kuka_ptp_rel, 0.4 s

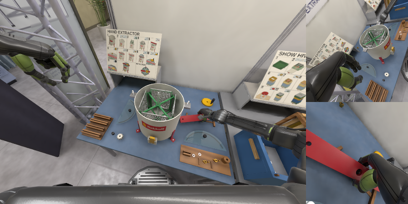R joints 52 61 -90 86 32 -30 60, 495 -365 717, -1 -3 -100, 100 2 -1, 16, tips 14 30 123, 24 65 123, 6 57 121, -10 41 56, -22 41 51. L joints 111 80 -71 113 117 -87 -8, 359 298 1194, 0 0 -100, -64 77 1, 15, tips 15 -32 124, 23 -62 125, 6 -62 125, -10 -40 66, -22 -39 60. Torso joints 432. Base. Camera 99 0 1396, 64 0 -77, 0 -100 0

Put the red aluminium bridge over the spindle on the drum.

R: PTP_REL {A1 3.40, A2 3.48, A3 0.51, A4 5.85, A5 3.99, A6 -4.31, A7 -2.40}
R: GRIP(0.6)
R: SET_ring({ring_x -0.2, ring_y 1.3, ring_z -0.7})
R: SET_little({little_x -0.5, little_y 1.3, little_z 0.0})
L: PTP_REL {A1 0.02, A2 0.08, A3 0.03, A4 0.07, A5 0.04, A6 -0.01, A7 0.00}
L: GRIP(14.9)
